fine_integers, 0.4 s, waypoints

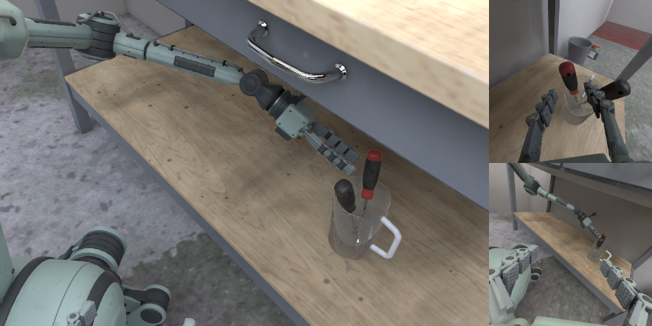R 383 -77 326, 16 95 -27, 99 -14 9, 116. L 682 353 189, 80 -37 -46, -22 -91 35, 56. Camera 527 -331 845, -6 71 -70, 100 8 0
38296,-7719,32583,-15007,-13876,-12340,11600,68192,35279,18885,23725,-289,13139,5648

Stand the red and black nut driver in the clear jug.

38290,-7711,32592,-15015,-13881,-12339,11600,62226,37887,20321,22287,-354,14462,8040
